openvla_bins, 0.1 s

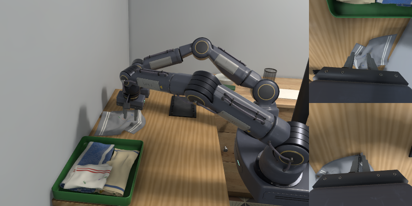R -84 27 1445, -2 89 45, 99 8 -11, 9. L -104 59 1220, -7 73 68, -98 -19 11, 36. Base. Camera 706, 2 -89 -46

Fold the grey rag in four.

128 128 128 128 128 128 13 129 133 134 121 132 134 74 128 128 128
